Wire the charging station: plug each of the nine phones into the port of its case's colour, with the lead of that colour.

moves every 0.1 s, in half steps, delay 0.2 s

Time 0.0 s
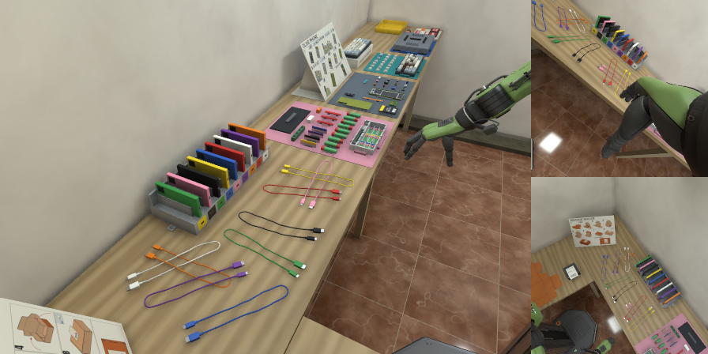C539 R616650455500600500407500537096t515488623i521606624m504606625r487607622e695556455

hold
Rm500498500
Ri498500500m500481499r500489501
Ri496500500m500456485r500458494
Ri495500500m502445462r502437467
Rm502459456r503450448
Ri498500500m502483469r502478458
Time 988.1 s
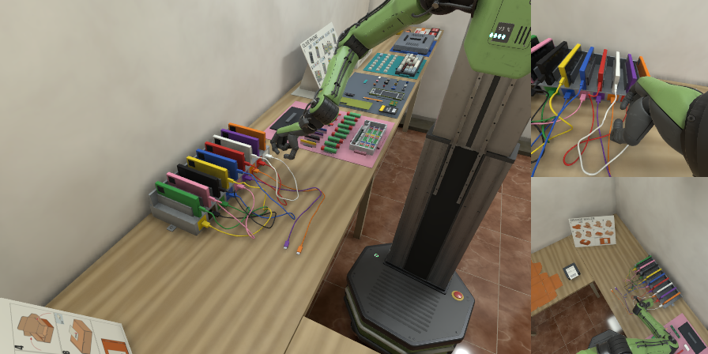C539 R507666483477594475432503573012t517528606i517566608m506543574r490540566e569591536

B496500500
R500500500 B485500500
R501500502 B469500500
B455500499
B445500499
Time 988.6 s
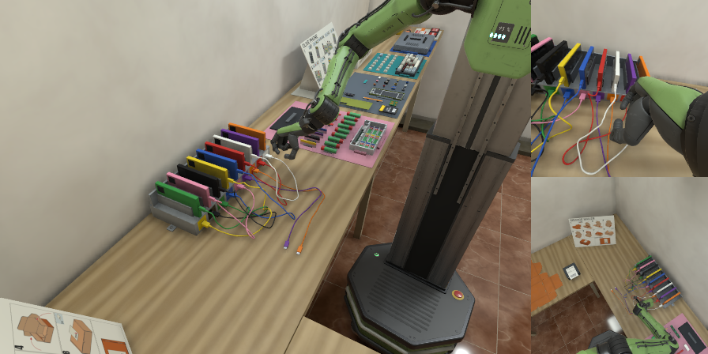C539 R509666485477594475432503573012t517528606i517566608m506543574r490540566e573591541

B442500499
B444500499
B453500499
B465500499
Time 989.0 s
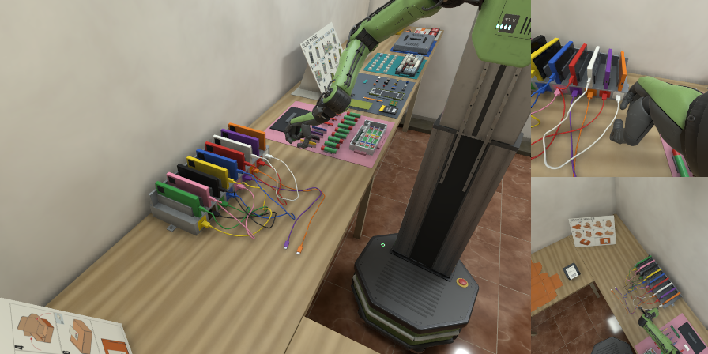C539 R524666505477594475432503573012t517528606i517566608m506543574r490540566e587591559

B481500500
B494500504
B501500514
B502500528
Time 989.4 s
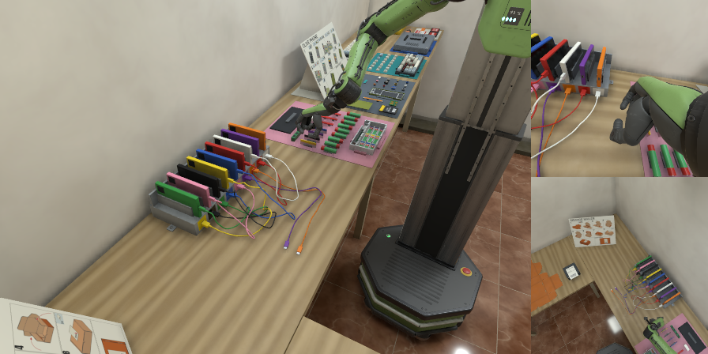C539 R531666515477594475432503573012t517528606i517566608m506543574r490540566e593591567

R499500496 B501500542
B500500555
R502498499 B499500564
B499500572
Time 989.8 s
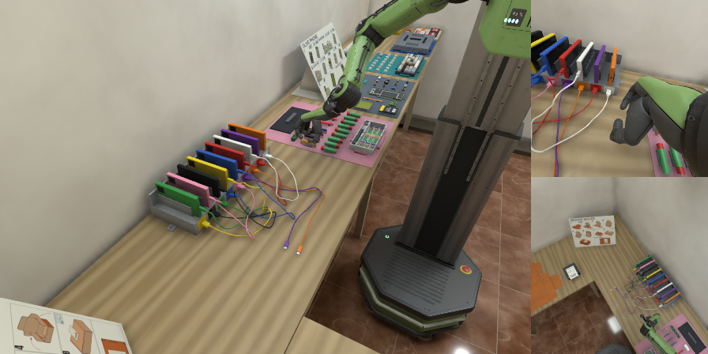C539 R529666498480594473425503566012t517528606i517566608m506543574r490540566e585591558

R499500496 B500500576
B500500579
B500500579
B500500575
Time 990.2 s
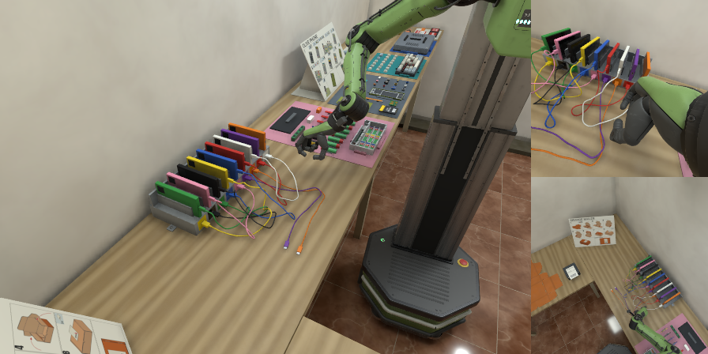C539 R532666472485594469414503551012t517528606i517566608m506543574r490540566e575592538

B500500569
B500500560
B500500550
R500500502 B500500537
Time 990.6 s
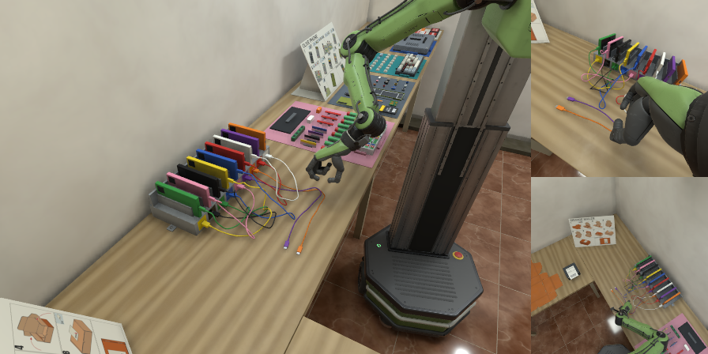C539 R540666443492594467405503531012t517528606i517566608m506543574r490540566e568592517

B500500523
R499500504
R499500504
hold
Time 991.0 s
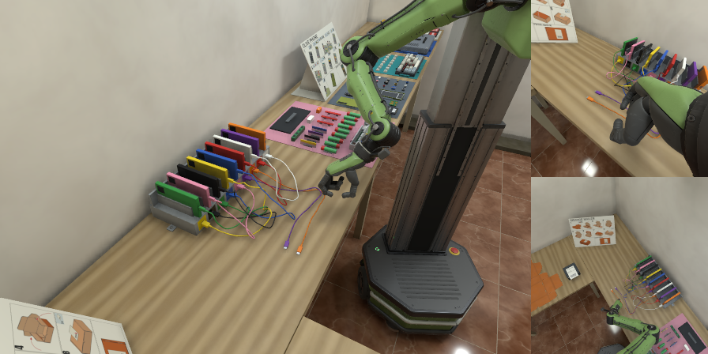C539 R546666430495594466403503522012t517528606i517566608m506543574r490540566e567591509

hold
hold
hold
R500506500
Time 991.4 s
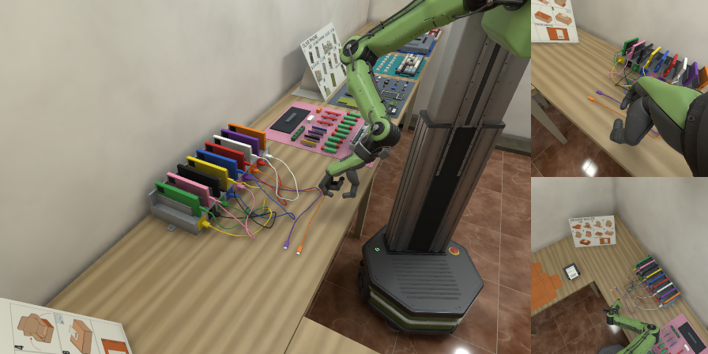C539 R546666431495594466403503522012t517528606i517566608m506543574r490540566e567591510

R500518500e500518500
R500536500e500536500
R502550500e502550500
R502554500e504552501
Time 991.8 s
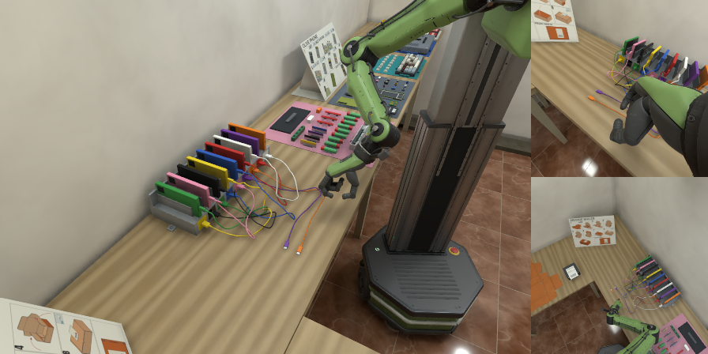C539 R546669431495594466403503522012t517528606i517566608m506543574r490540566e567595510

R502552500e502550500
R500542500e498544500
R502526500e494530501
hold
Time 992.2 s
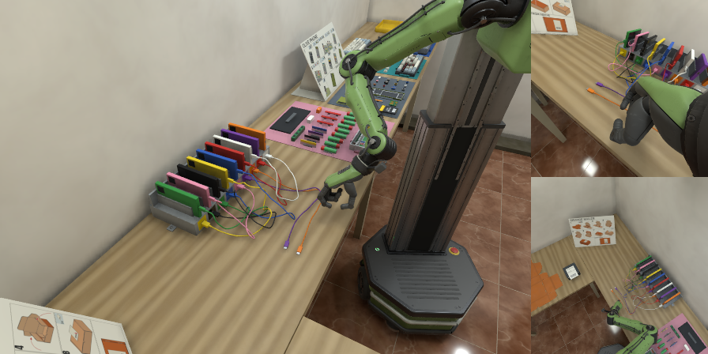C539 R546679431496594466403503522012t517528606i517566608m506543574r490540566e568605510

R500500500
hold
hold
hold
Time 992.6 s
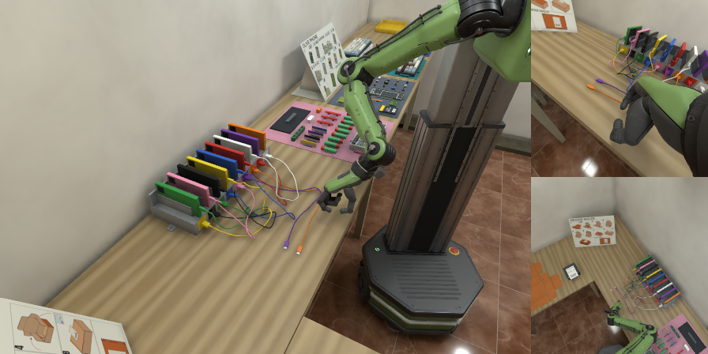C539 R546681431495594466403503522012t517528606i517566608m506543574r490540566e567607510

R482504496500502502500
R463508492501504504500
R441512488501506506500
R426516484498508508500
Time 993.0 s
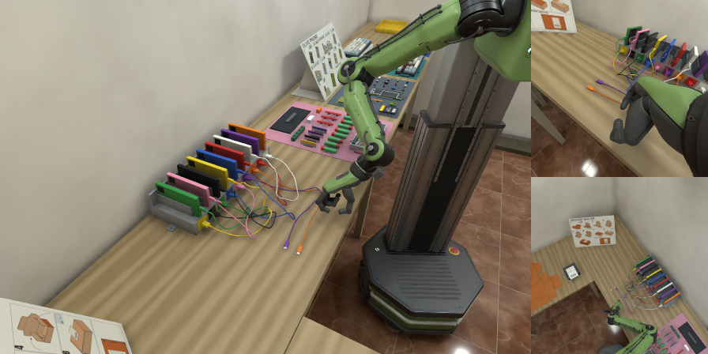C539 R542682431493594466403501523012t517528606i517566608m506543574r490540566e567607508

R414516480498510508500
R410516479496512507500
R418516481495512505500
R428514483493510503500
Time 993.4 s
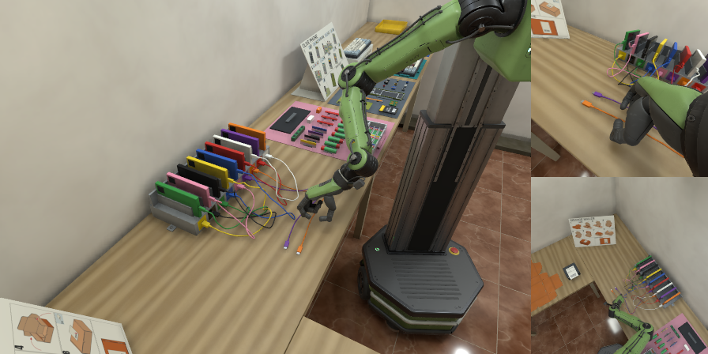C539 R523687426485593466405497531012t517528606i517566608m506543574r490540566e567610501

R444510484495508503500
R457506489496506501500
R477502495498504502500
R492498498
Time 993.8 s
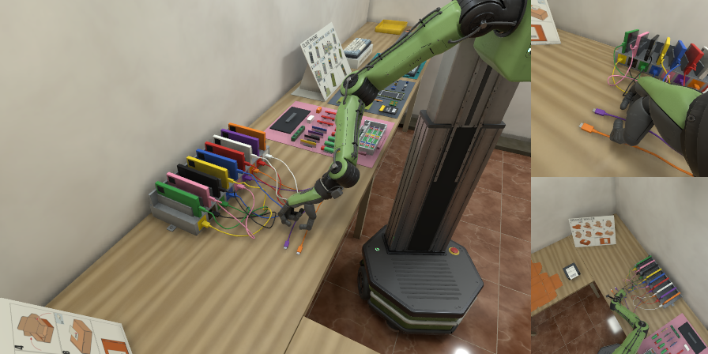C539 R513689423483591463407497536012t517528606i517566608m506543574r490540566e568613494

hold
hold
hold
hold
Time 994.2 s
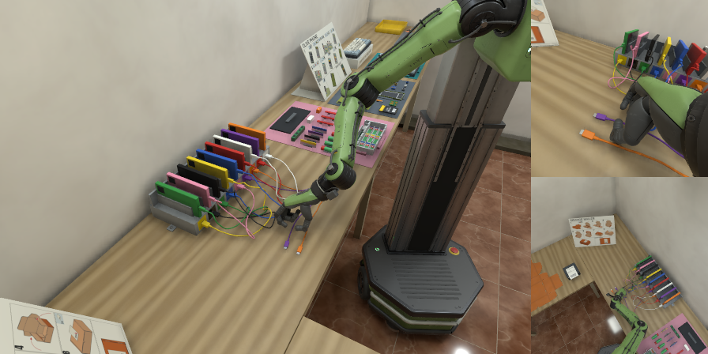C539 R512689423482591463407496537012t517528606i517566608m506543574r490540566e567613493

R493506492498498500500
R487512483498496498500
R487518477498496498500
R487520475500494498500
R487518475500494498500
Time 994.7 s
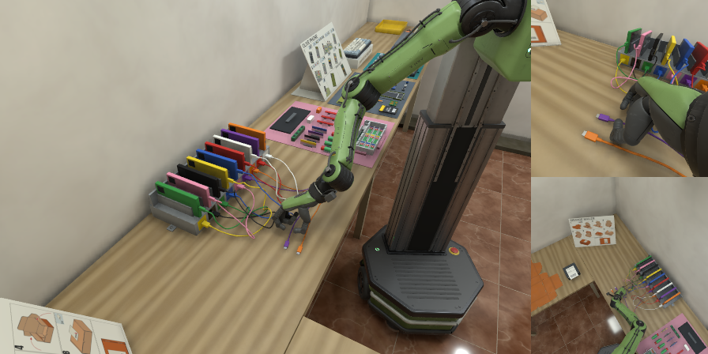C539 R510692419484591462406498534012t517528606i517566608m506543574r490540566e569615490

R490518478500496498500
R494516482500496498500
R496514489502498498500
R497512493502498498500
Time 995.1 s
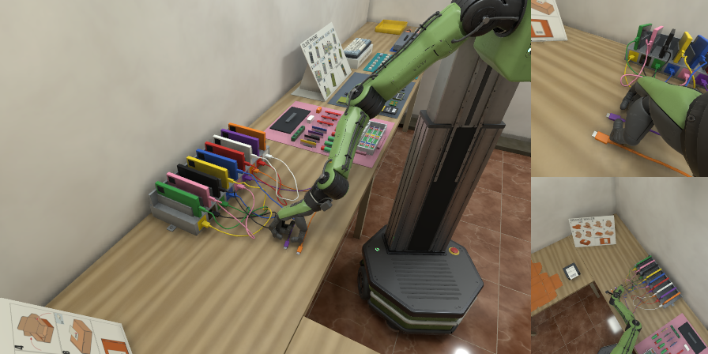C539 R508695415487592462405500531012t517528606i517566608m506543574r490540566e571617483

R500510498502498498500
R500510500502498498500
R500510502t500499500
R500510502502500498500
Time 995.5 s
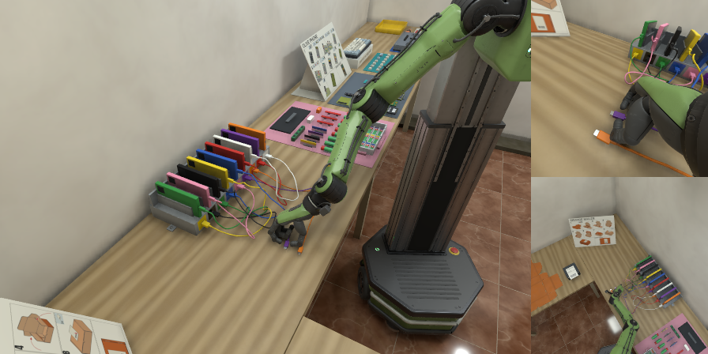C539 R508697414489592463405500530012t517528606i517566608m506543574r490540566e572618480

hold
hold
Rt500503501i500497501
Rt500508501i501493501
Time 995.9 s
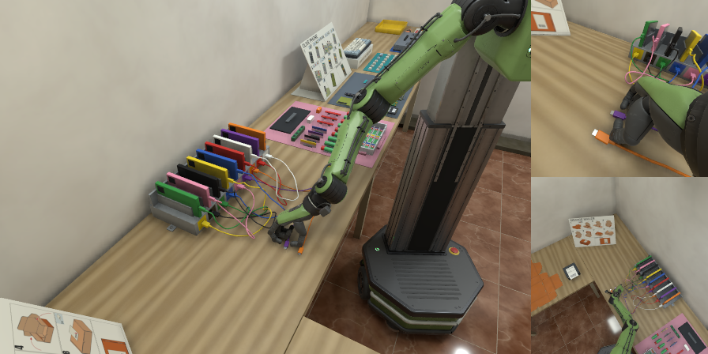C539 R508697414489593464404500530012t518528605i517566607m506543574r490540566e572618480

Rt500508498i501492497m500500499r500500499
Rt501516493i503485492m500500497r500500497
Rt502521489i504481488
R497506503t502519491i503483491m500500497r500500497
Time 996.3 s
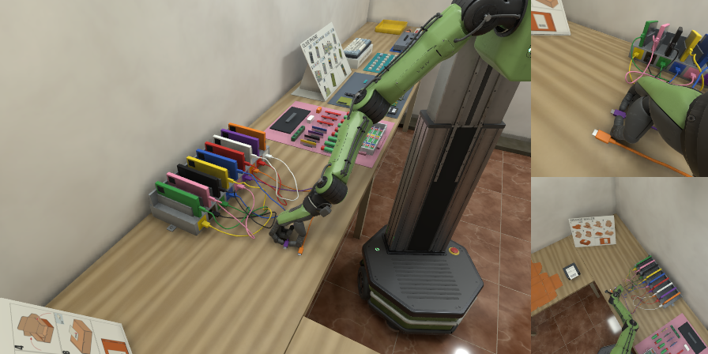C539 R508698414489593464404500529001t519535604i519559605m506543572r490540564e572619480

Rt502519490i503482490m500500497r500500497
Rt502519489i504481489m500500497r500500497
Ri503481487m501500497r500500497
R495506503t502519488m501500497r500501497
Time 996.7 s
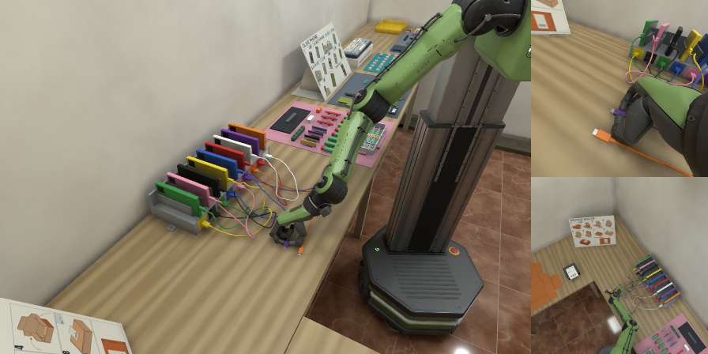C539 R508697414489593464404500529000t519536605i518560606m506543568r490540561e572619480

R497504504
R498502502500502500500m500500497r500501498
R498498502498502500500
R498494502498502502500t501518489i503482488m500501498r500501498
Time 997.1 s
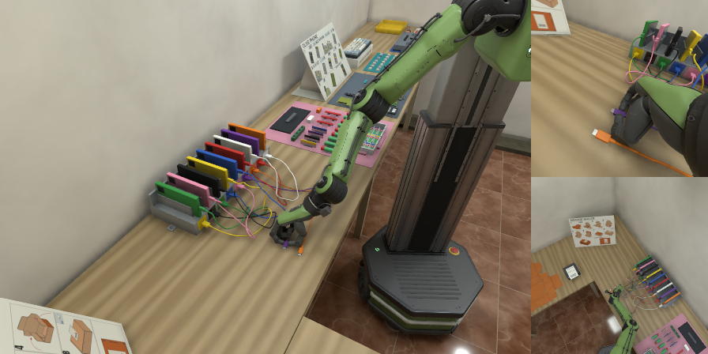C539 R508697414489593464405500530000t519537605i519560607m507543564r490542558e572619480

R502488502500506500500
R509486504502512500500t500514491i502485491m500501499
R526484514502512500500t500509494i502489494m500501498r500501498
R542484523t499505496i500493496
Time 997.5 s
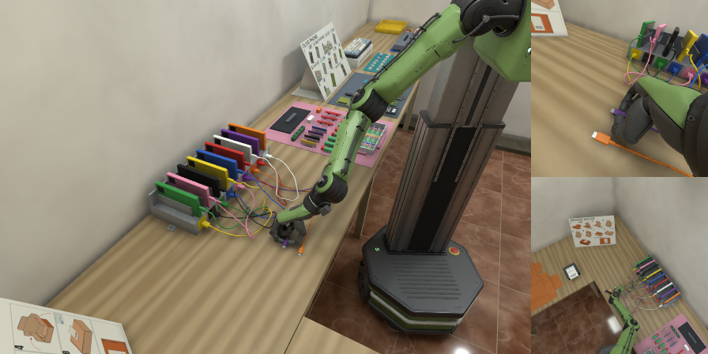C539 R509696415487592464406500534000t519537606i519559607m507544563r490542556e572618481

R553486530t499504497i499494496m500501499
R555492528500498498500t500507496i501492495r500500501
R544504515501496496500t501509495i502491494m500500501
R529512500501494496500i502492495
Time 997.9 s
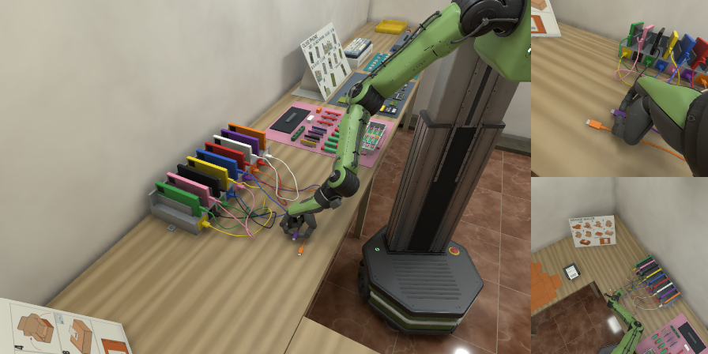C539 R518693420486593465407500536001t518536605i518559607m507545561r490543555e571617491

R516512493t500505497i501494497
R507506495500498498500
Rt500508497i501491496
R500500500
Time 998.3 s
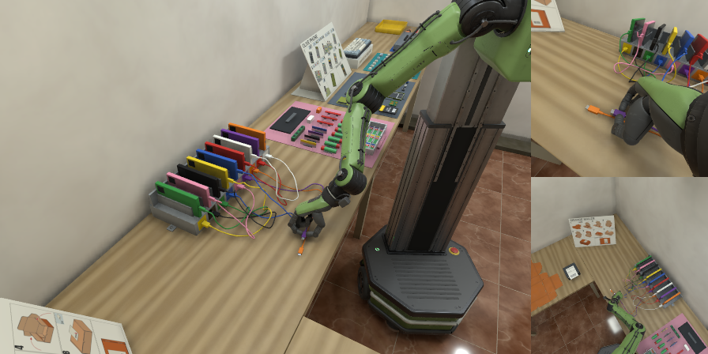C539 R522694420489593465406502534001t519536605i519559607m507545562r490543556e572618492

hold
hold
R500504498
R502506498500498498500i501493496
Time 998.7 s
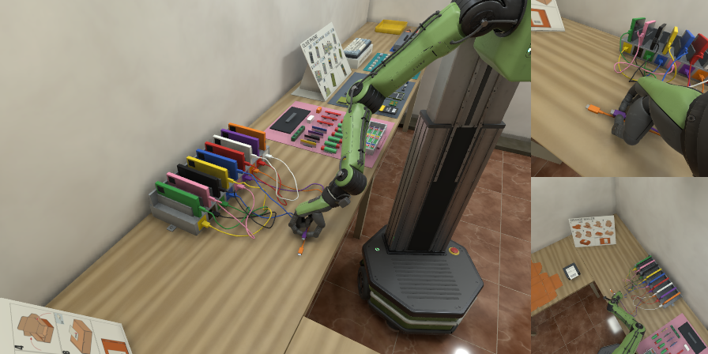C539 R522694420489593465406502534001t518536606i518559607m507545562r490543556e572618492

R502508500t500507497
R500506500500498500500
R500504500500498500500
R500504500
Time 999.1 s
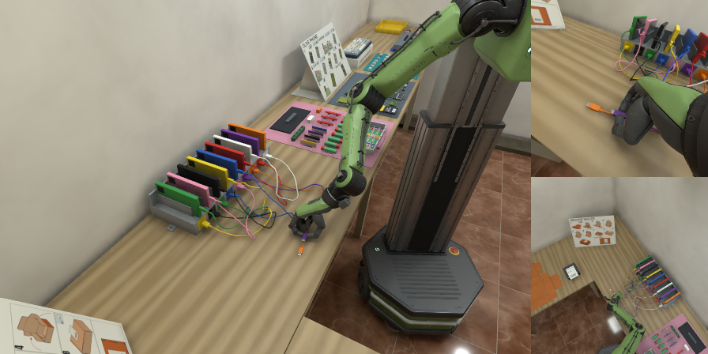C539 R522696420490593465406502533001t518536606i518559607m507545562r490543556e573618492

hold
hold
hold
Rt500503498i501496498
Rt499500500i500499500
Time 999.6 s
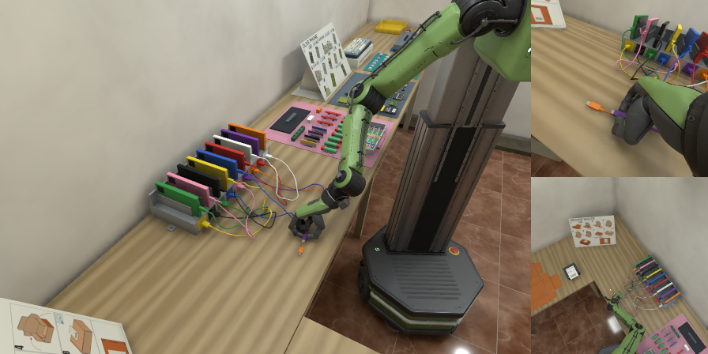C539 R522696420491593465405503532001t518536606i518559607m507545562r490543556e573618492

Rt500499500i500501500
hold
hold
R500502500
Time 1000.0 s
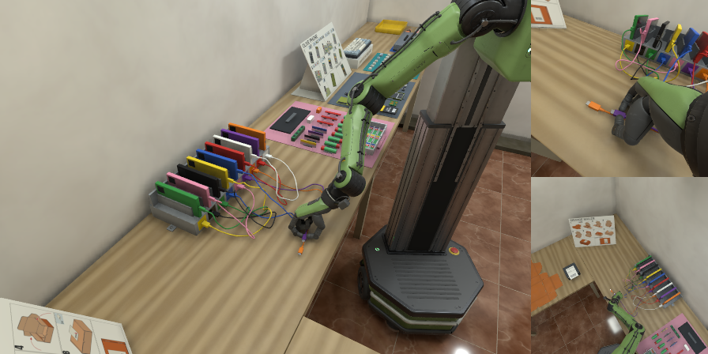C539 R522696420491593465405503532002t518535606i518559607m507545562r490543556e573618492

R500504500500498500500
R500506500
hold
R500504498
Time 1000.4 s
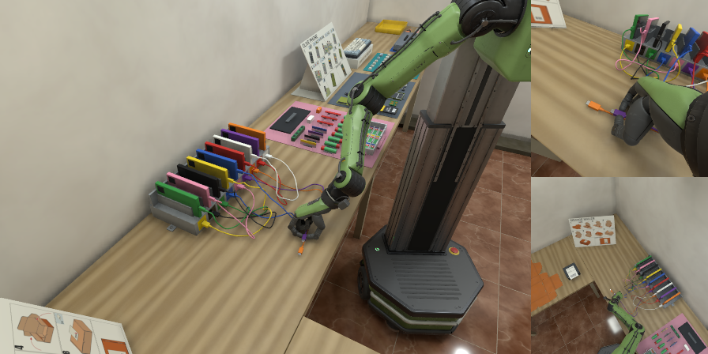C539 R522697420491593465405503531003t518534606i518560607m507545562r490543556e573619492

hold
R502504498500498500500
hold
hold
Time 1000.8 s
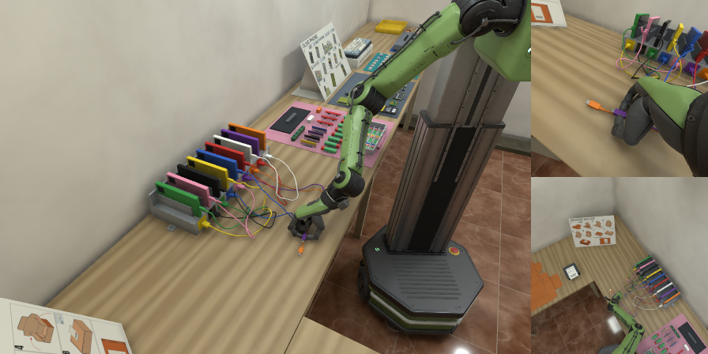C539 R522697420491593465405503531003t518534606i518560607m507545562r490543556e573619491

R500504500
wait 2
Ri499500501
Rt500502500i500499501m499498512r500497510
Rt500505498i501497499m499498509r500497508
R500502500500502500500t500508497i501494498m500500504r500499503
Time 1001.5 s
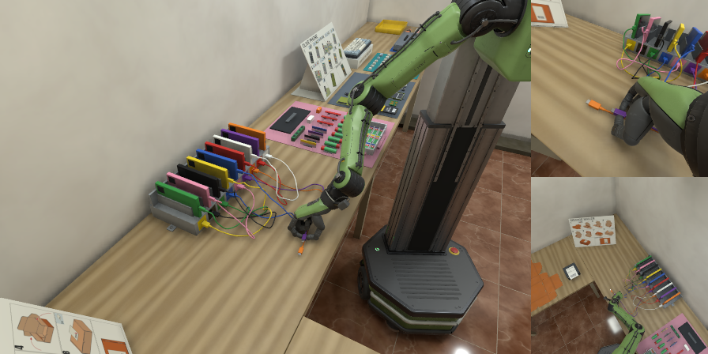C539 R522697420492593465405503530002t518535606i518560607m507544565r490542558e573619492

Rt500510495i501492496m500500497r500500497
Rt501510495i501491496
R502500500t501510495i502490495m500500497r500500497
Rt501510495m500500497r500501497
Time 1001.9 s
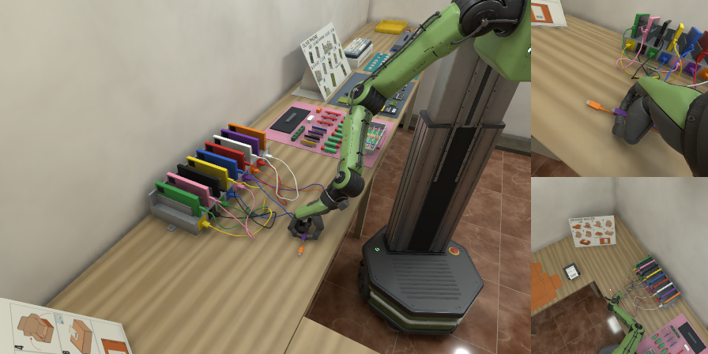C539 R522697420491593465405503531000t518537605i518559606m506543568r490540560e573619491

Rt501509496i501492497m500500497
R500498500t501505498i501495498m500500497r500501498
R500496500t501503499i501497499m500501498
R500492500500502502500r500501499
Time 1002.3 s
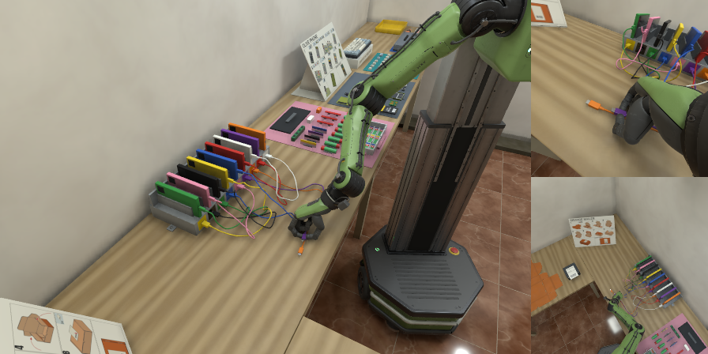C539 R522697420491593465405503531000t518537605i518559607m506543565r490541557e573619492

R500486500500504502500t500504498m500501499r500501499
R500480500500504502500i500496499m500501499
R500478498499504504500
R500480500500504502500
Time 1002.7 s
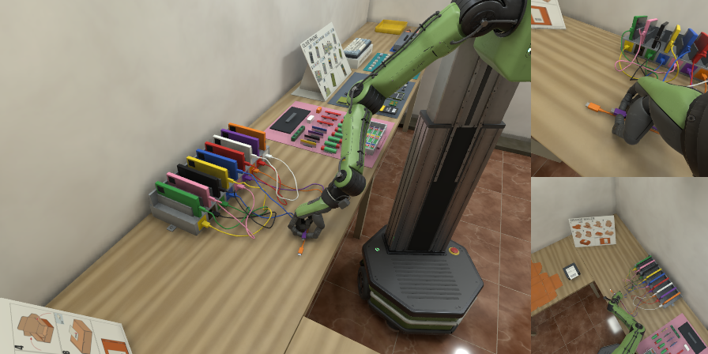C539 R522694420489593465406502533000t517537606i518559607m506545563r490543556e572618492

R502484500500504502500
R502490500
hold
R500498500
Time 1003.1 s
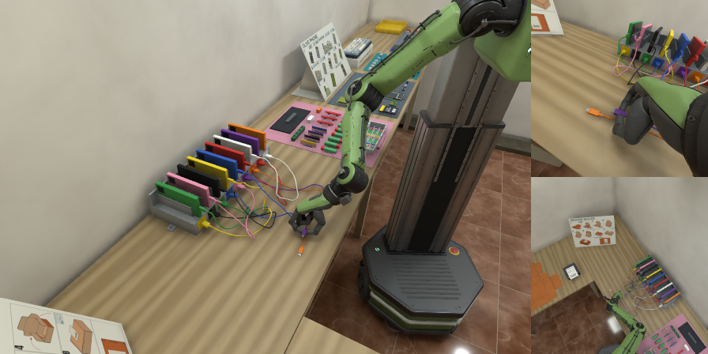C539 R522691420487593465407501536000t517537606i518559608m506545563r490543556e571617493

hold
Rt501505498i501495497
R500500500
hold
hold
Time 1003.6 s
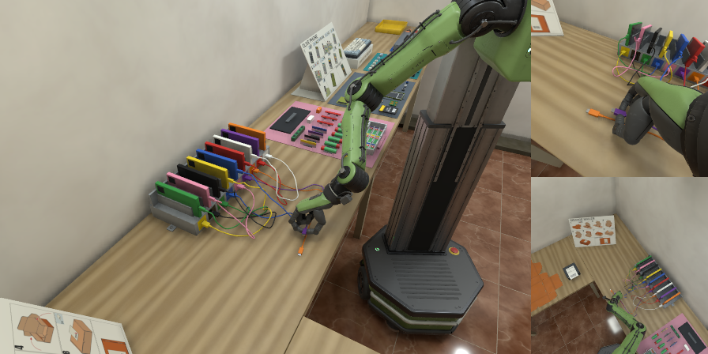C539 R522691420487593465407500536000t518537606i518559607m506545563r490543556e571616493

R506480511503496505500
R515458524507492508500
R533442540508490510500
R554440552511490508500t501506497i501494498
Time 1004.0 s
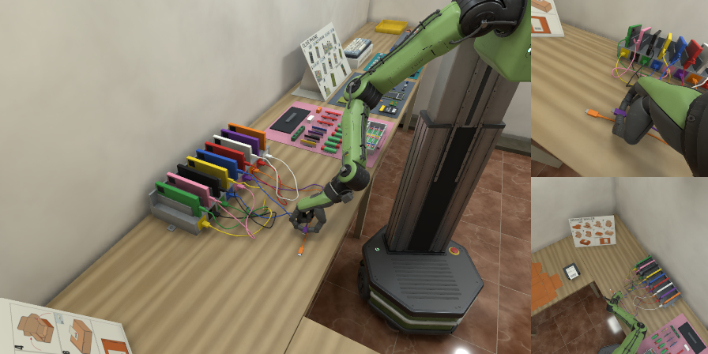C539 R523687422486593467406497533000t518537606i518559607m506545563r490543556e569613497

R573448562513494505500t501507496i501493497
R582460568514500501500t501509495i502492496
R578472567511504498500t501510495i502491495
R569478562509506498500t501511495i502490495
